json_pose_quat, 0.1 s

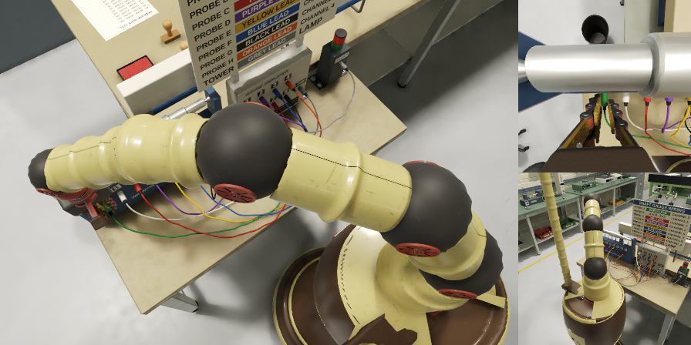R 576 482 125, 7 0 -100, 2 -100 0, 12. Camera 146 345 986, 32 -25 -92, -58 -81 2
{"arm": {"position": [0.576, 0.482, 0.125], "rotation": [0.001, -0.999, -0.012, -0.036], "gripper": 0.012}}

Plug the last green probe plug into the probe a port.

{"arm": {"position": [0.585, 0.482, 0.126], "rotation": [0.001, -0.999, -0.010, -0.034], "gripper": 0.000}}
